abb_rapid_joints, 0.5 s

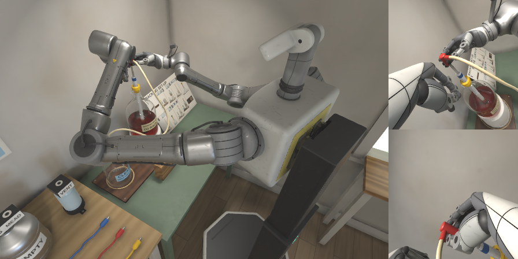R joints 51 10 -32 94 28 -34 109, 736 156 605, 5 100 6, 100 -5 -6, 16, tips 16 36 133, 25 67 137, 7 68 136, -11 77 132. L joints 61 59 -25 112 78 -89 23, 656 247 584, 1 0 -100, -83 56 -1, 0, tips 20 -59 129, 27 -63 137, 5 -42 128, -11 -55 131. Torso joints 831. Base. Camera -186 598 1107, 54 -49 -69, -67 -74 0
T_ROB_R: MoveAbsJ [51.5,10.1,-32.1,94.2,27.6,-34.4,108.9], vmax, fine, tool0;
T_ROB_R: g_MoveTo 15.5;
T_ROB_R: Set_thumb [16.2,35.6,133.4];
T_ROB_R: Set_index [25.5,66.7,136.8];
T_ROB_R: Set_middle [6.8,68.0,136.1];
T_ROB_R: Set_ring [-11.3,76.9,132.4];
T_ROB_L: MoveAbsJ [61.0,59.4,-25.0,111.9,77.7,-89.2,22.6], vmax, fine, tool0;
T_ROB_L: g_MoveTo 0.0;
T_ROB_L: Set_thumb [20.4,-59.2,129.4];
T_ROB_L: Set_index [26.8,-63.2,136.5];
T_ROB_L: Set_middle [5.4,-42.2,128.0];
T_ROB_L: Set_ring [-11.5,-55.4,131.3];
Set_torso [831.1];
Set_base [0.0,0.0,0.0];

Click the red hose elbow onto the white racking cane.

T_ROB_R: MoveAbsJ [52.7,11.1,-33.0,94.4,27.1,-34.4,111.2], vmax, fine, tool0;
T_ROB_R: g_MoveTo 1.0;
T_ROB_R: Set_thumb [19.7,55.2,126.6];
T_ROB_R: Set_index [23.2,51.9,132.1];
T_ROB_R: Set_middle [5.8,58.4,132.2];
T_ROB_L: MoveAbsJ [58.8,60.1,-24.5,112.9,78.1,-88.2,21.2], vmax, fine, tool0;
T_ROB_L: Set_thumb [17.8,-46.5,131.1];
T_ROB_L: Set_index [26.6,-59.1,136.9];
T_ROB_L: Set_middle [6.6,-53.6,134.5];
T_ROB_L: Set_ring [-11.5,-55.7,131.5];
